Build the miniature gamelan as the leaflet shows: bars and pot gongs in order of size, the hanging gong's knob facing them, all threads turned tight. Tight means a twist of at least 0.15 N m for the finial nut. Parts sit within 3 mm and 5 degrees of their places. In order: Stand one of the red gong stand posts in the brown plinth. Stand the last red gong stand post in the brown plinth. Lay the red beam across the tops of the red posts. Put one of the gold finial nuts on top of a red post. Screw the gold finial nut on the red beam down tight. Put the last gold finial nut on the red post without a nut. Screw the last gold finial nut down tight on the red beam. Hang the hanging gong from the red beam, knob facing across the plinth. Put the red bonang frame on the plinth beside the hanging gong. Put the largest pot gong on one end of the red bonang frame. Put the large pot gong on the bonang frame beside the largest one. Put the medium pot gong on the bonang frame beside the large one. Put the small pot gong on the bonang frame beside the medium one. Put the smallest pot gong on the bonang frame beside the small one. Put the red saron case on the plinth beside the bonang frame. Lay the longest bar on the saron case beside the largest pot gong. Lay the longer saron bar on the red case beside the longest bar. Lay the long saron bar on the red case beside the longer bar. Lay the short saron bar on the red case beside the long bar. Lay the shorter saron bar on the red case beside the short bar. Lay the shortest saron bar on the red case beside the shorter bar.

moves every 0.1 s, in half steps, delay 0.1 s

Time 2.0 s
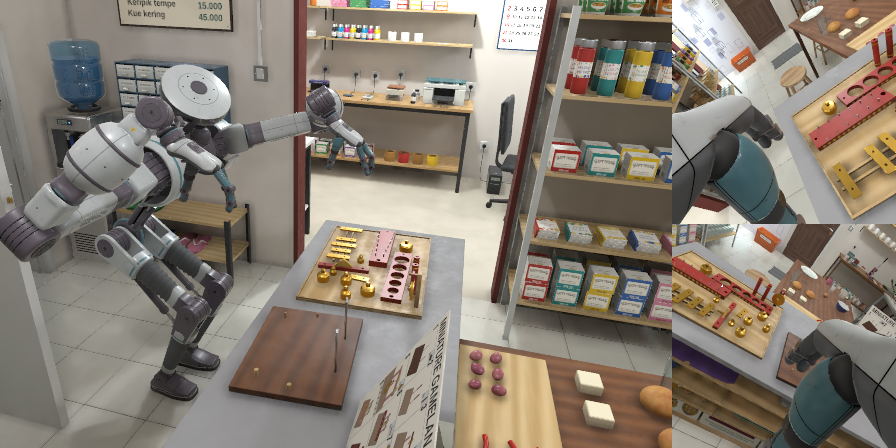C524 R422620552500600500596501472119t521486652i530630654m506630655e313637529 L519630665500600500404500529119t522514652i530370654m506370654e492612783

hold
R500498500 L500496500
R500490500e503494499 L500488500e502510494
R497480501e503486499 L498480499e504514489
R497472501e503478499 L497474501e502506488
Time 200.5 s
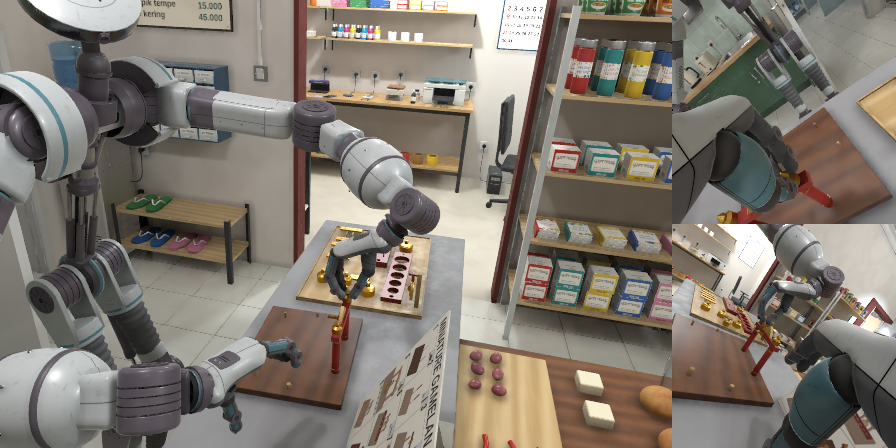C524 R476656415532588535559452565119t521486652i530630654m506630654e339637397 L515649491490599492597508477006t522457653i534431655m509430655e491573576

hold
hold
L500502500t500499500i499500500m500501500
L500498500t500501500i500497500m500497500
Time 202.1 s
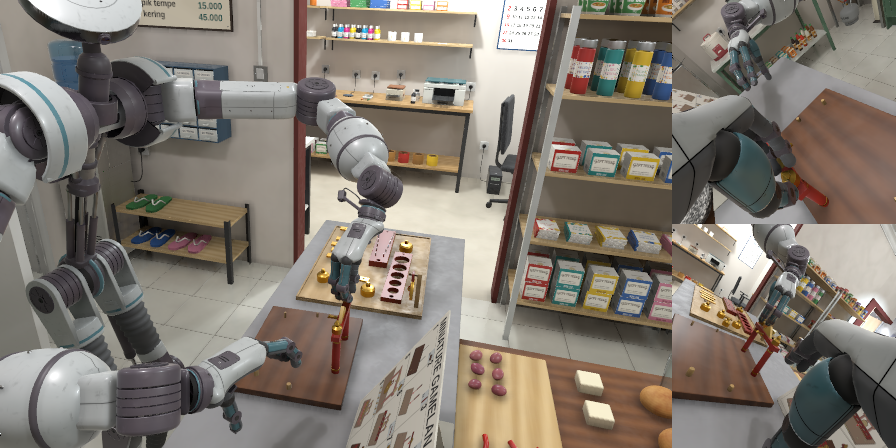C524 R476656415533588535559452565119t521486652i530630654m506630654e339638397 L515648491502600495533504594020t521462653i534422655m509422655e490558618

L498496499498454499500e492426503
L498502499498460499500
L499500497498460499500e491400462
L499500497500460500500
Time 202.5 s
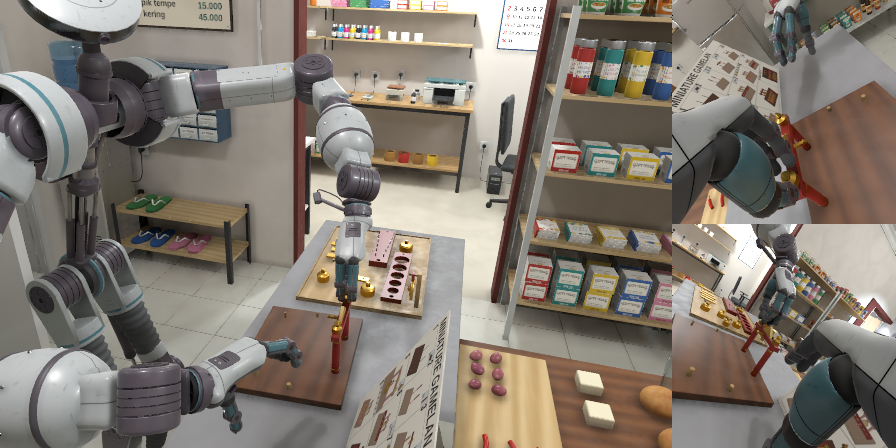C524 R476656415532588535559452565119t521486652i530630654m506630654e339638397 L515648491504600496502504600020t521462653i534422655m509422655e489546618

L499498497500470500500e480378417
L498498499500480500500
L500500504502484501500e480428435
L502498505502486501500e489464468
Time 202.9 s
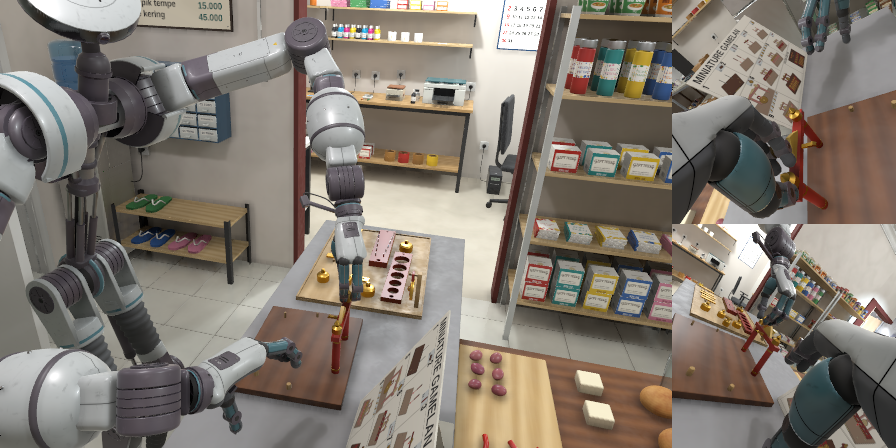C524 R476656415532588536559452565119t521486652i530630654m506630654e339637397 L514648491504600497477504597020t521462653i534422655m509422655e484519600

L501500503502486501500e498494495
L500502500500486500500e507522520
L501498496500484500500
L500502500500484500500
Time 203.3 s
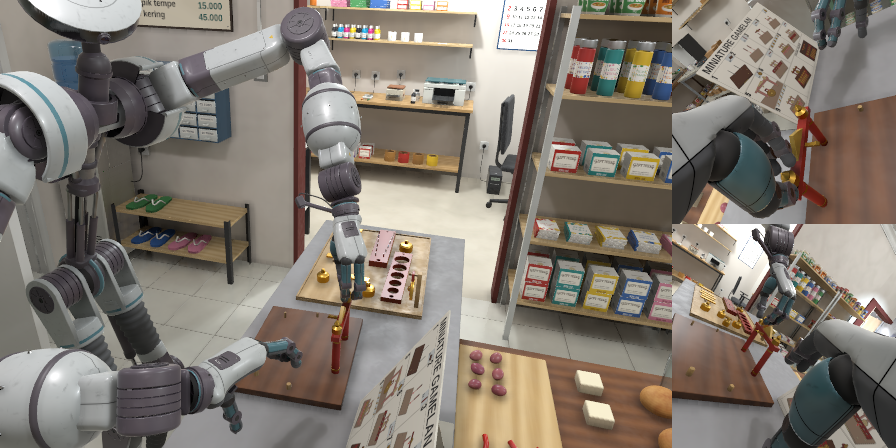C524 R476656415532588535559452565119t521486652i530630654m506630654e339638397 L514648491504600498467504594020t521462653i534422655m509422655e485522603

L503498499500486500500
L502498501500486500500
L498500499500484500500
L498500499500484500500
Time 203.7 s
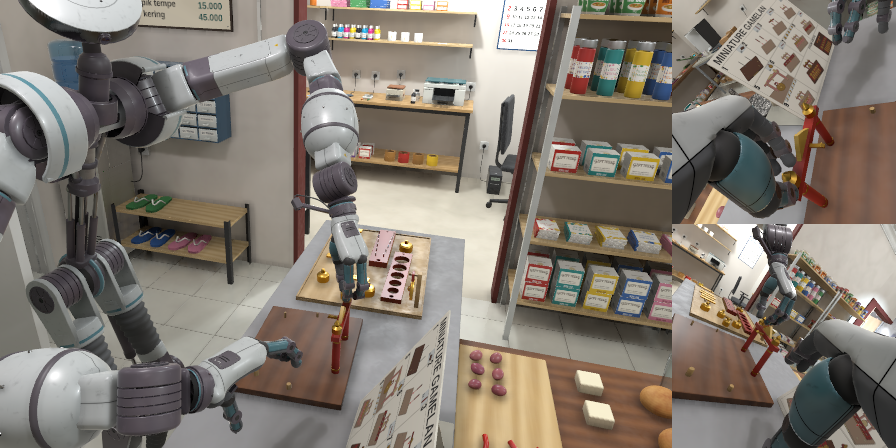C524 R476656415532588535559452565119t521486652i530630654m506630654e339637397 L515648491503600498458503591020t521462653i534422655m509422655e486527607

L500502500500486500500
L502500501500486500500
L498502499500476500500
L499502497500446500500
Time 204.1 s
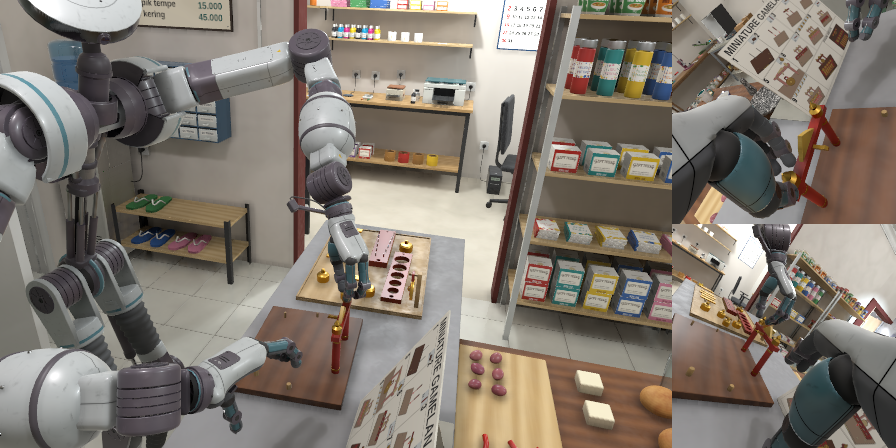C524 R476656415532588535559452565119t521486652i530630654m506630654e339638397 L515648491503600499446503584020t521462653i534422655m509422655e488534611

L499500497499418502500e513544477
L501500496499402502500
L500498494502396501500e512518417
L498504495502392501500e511516399
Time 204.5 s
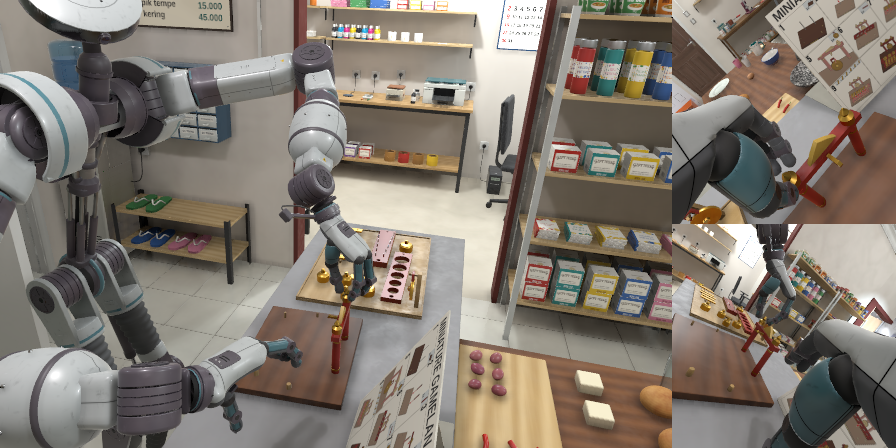C524 R476655415532588535559452565119t521486652i530630654m506630654e339637397 L515648491501600499411501546020t521462653i534422655m509422655e490541607

L500498496500390500500e506518395
L499500497502390501500e503526396
L499502497502392501500e500532399
L499504497502392501500
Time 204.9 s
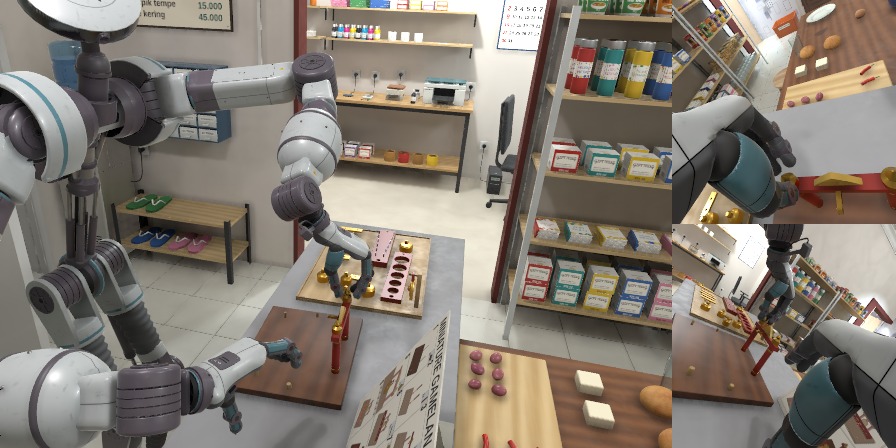C524 R476656415532588535559452565119t521486652i530630654m506630654e339637397 L515648491500600498406499467020t521462653i534422655m509422655e491546588

L501500498504392501500e493530412
L501500498504392501500e490528419
L501500496504396501500
L499502497504432501500
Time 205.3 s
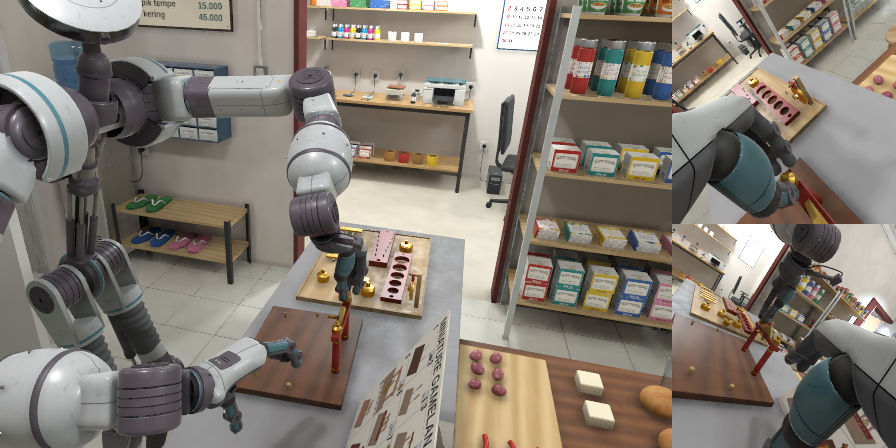C524 R476656415532588535559452565119t521486652i530630654m506630654e339637397 L515648490500600498468498405020t521462653i534422655m509422655e490556568

L500502500503474503500
hold
L497500501500500500500
L498502499
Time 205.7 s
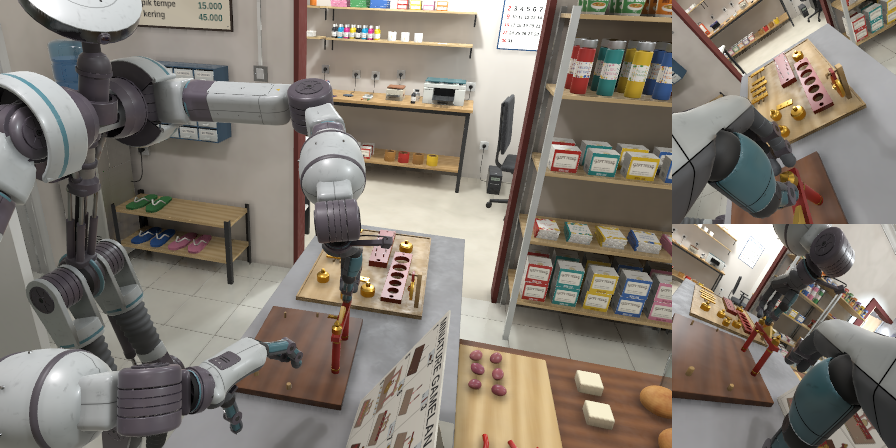C524 R476656415532588535559452565119t521486652i530630654m506630654e339637397 L515648490499600500489499401020t521462653i534422655m509422655e490558567

Lt500497500i500503500m500502500
Lt500494500i500507500m500506500
Lt500494500
Lt500495499i500505499m500506499
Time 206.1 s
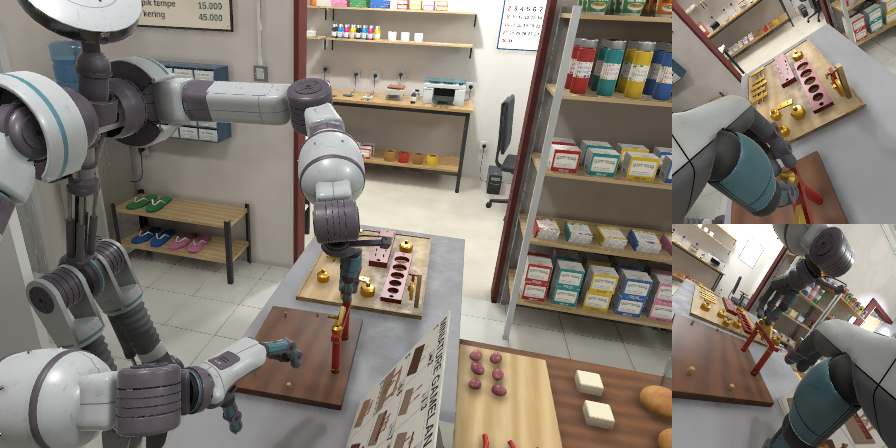C524 R476656415532588535559452565119t521486652i530630654m506630654e339637397 L515648490499600500488499401012t522458654i534426655m509425655e490558566

Lt500496498m500503498
Lt501492497i499504498m500504497
L500502500500502500500t501491497m500505497
L500508500500514500500t501489497i499504499m499507497e500490500
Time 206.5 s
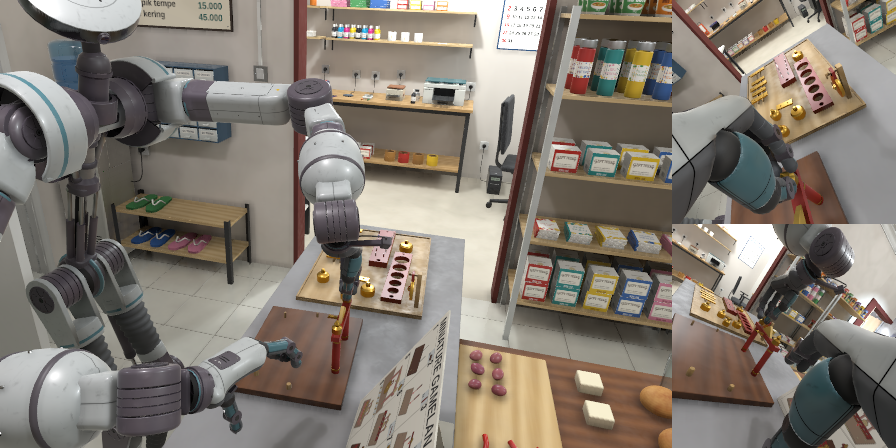C524 R476656415532588535559452565119t521486652i530630654m506630654e339637397 L515648490499600500488500401005t522454652i533432653m509426655e490558567

L499514502500532500500t501486495i499505498m499509496
L497514501500562500500t501484495i499505498m499510496
L499512502500588500500e505464543
L499510502500602500500e506454558
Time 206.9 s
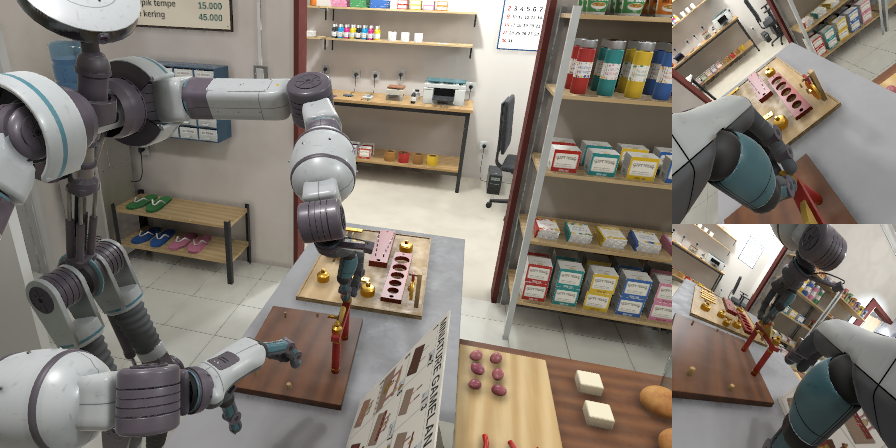C524 R476656415532588535559452565119t521486652i530630654m506630654e339637397 L515649490500600500456500410003t523453652i533433653m509426654e490555569

L499510504499606502500e506456573
L500510504497606501500e505464588
L500510504497606501500e503470598
L500510504497608501500t500486495i499503499m500508497e499478603
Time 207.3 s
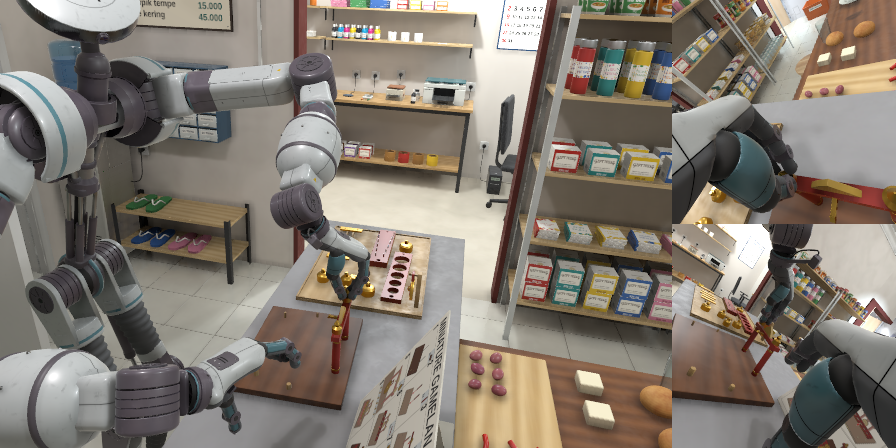C524 R475656415533588536559452565119t521486652i530630654m506630654e339638397 L514649490500600501405500467003t523453652i533433653m508427654e491545582

L500510504499608502500e496486606
L502510505499606504500e491490602
L502512505497604503500t499487496e490488588
L502512505497594503500e489484562
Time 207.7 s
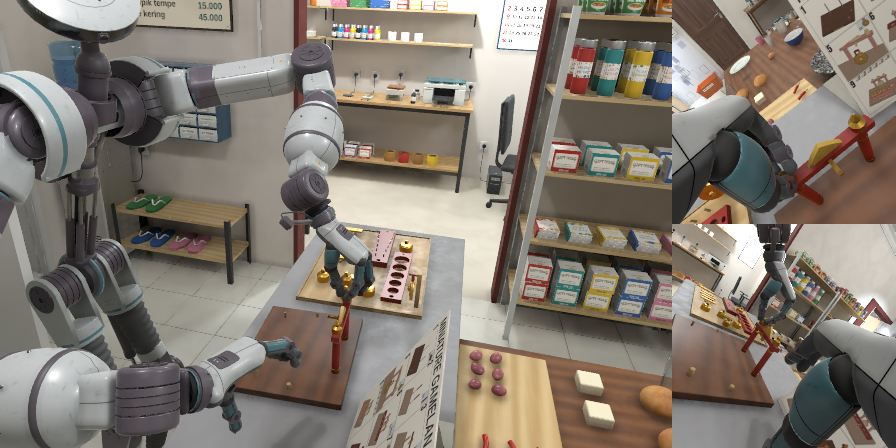C524 R476656415533588535559452565119t521486652i530630654m506630654e339637397 L514649491500600501410499545004t523453652i533433653m509427654e490540602

L502512505499580504500e490474531
L503512503499570504500t500487496e489458500
L503512503499554502500t500488496e491454479
L503512503499538502500m500508497
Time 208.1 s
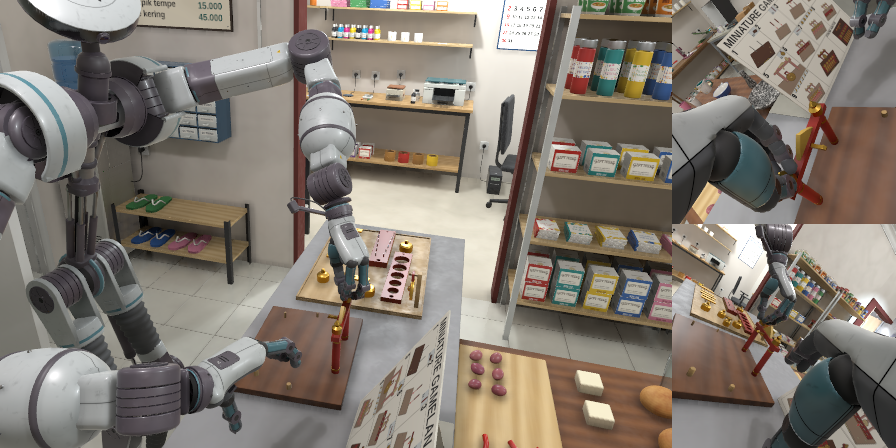C524 R476656415532588535559452565119t521486652i530630654m506630654e339637397 L514649491500600500450500586004t523453652i533433653m509426654e487532609

L504512501499528502500e493466467
L504510501499526502500e499494485
L504510501502526501500e510536519
L504512500502528501500
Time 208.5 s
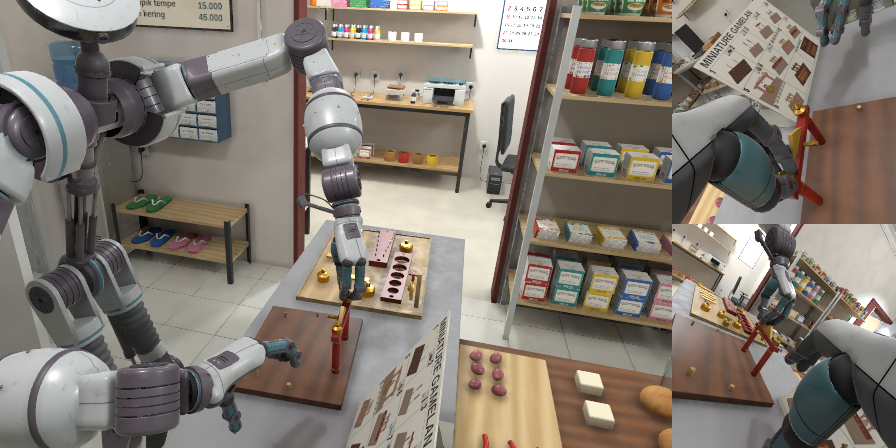C524 R475656415532588535559452565119t521486652i530630654m506630654e339638397 L514649491500600500472500596004t523454652i533433653m509427654e486528606

L504512501501528503500
L504512501499530502500e512604552
L504512501499540502500e510612542
L504512501501550503500
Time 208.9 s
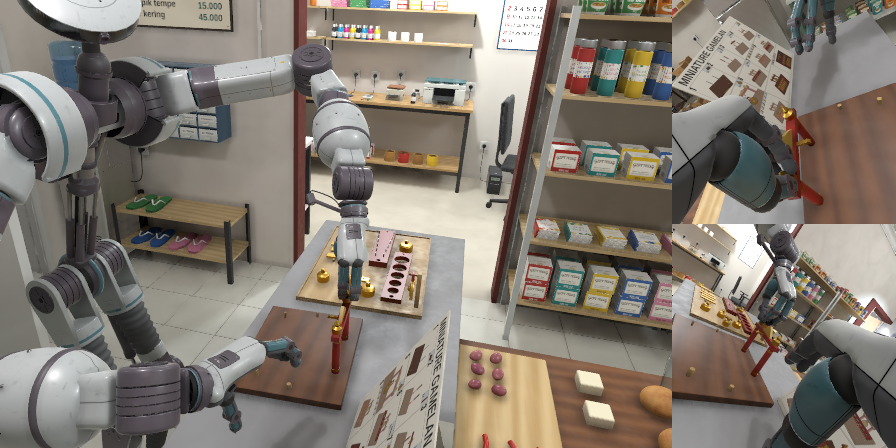C524 R476655415533588535559452565119t521486652i530630654m506630654e339637397 L514649491500600500492500600004t524454652i533433653m509427654e489542614

L504512501501552503500
L504512501499556502500
L503512499500570500500e510570463
L503512499502584501500e512558434
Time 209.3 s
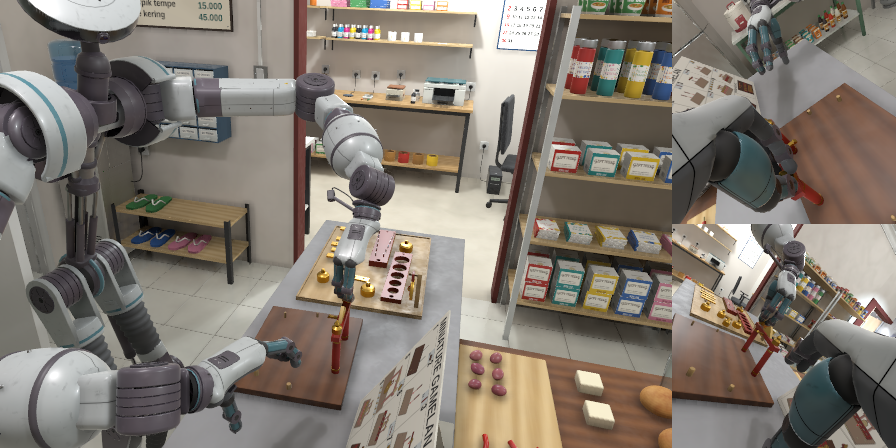C524 R476656415532588535559452565119t521486652i530630654m506630654e339637397 L515649491500600499540501592004t524453652i533432653m509427655e490564615

L503514499504594501500e513546409
L503512499504602501500e510534390
L503512497504606501500e504522377
L501512496504606501500e499510373
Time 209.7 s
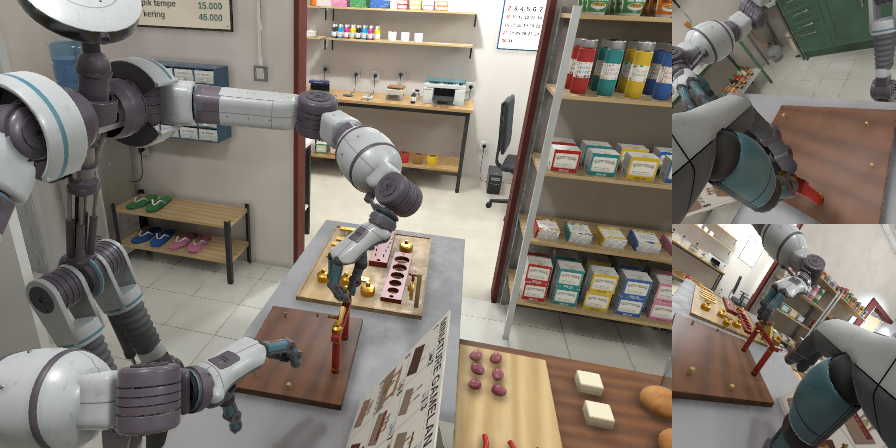C524 R476656415532588535559452565119t521486652i530630654m506630654e339637397 L515649491500600499587501550004t524453652i533432653m509426655e492571601

L501512496503606499500e495490374
L500512496503604499500e490482387
L499510497504570500500
L499510497504530500500
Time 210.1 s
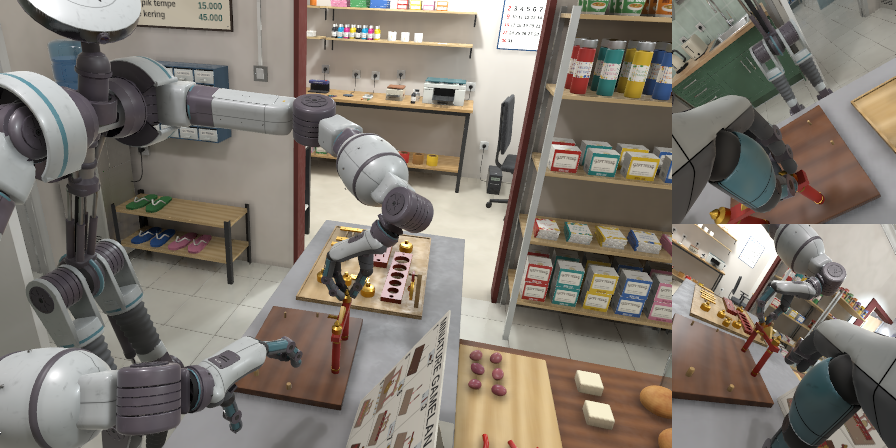C524 R476656415532588535559452565119t521486652i530630654m506630654e339637397 L515649491499600498597501477004t524453652i533432653m509427654e491569577

hold
hold
L500502500t499490497i499503499m500506498
L500496500t500496499i500501500m500502499
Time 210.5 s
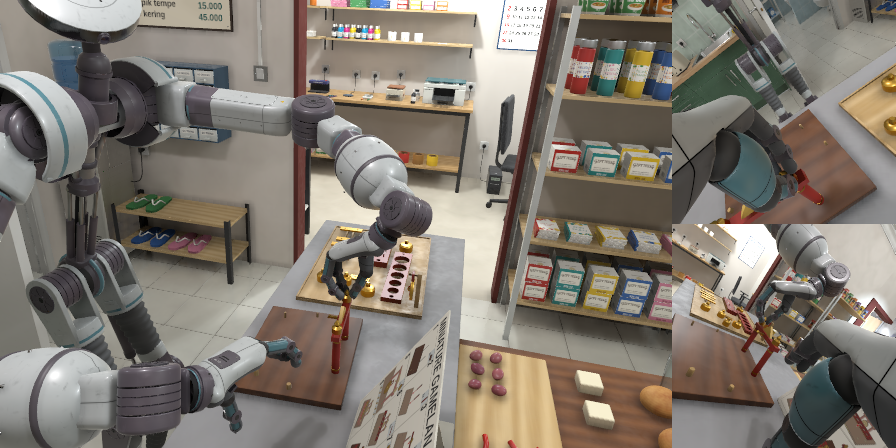C524 R476656415532588535559452565119t521486652i530630654m506630654e339637397 L515649491499600499596501471004t524453652i533432653m509427655e491569572

Lt500501500i500499500m500500499
L498496499501492498500m500499500
L498498499501454498500t500501500i500499500e505500538
L499500502500416500500t500501500i500499500m500499500e509504578
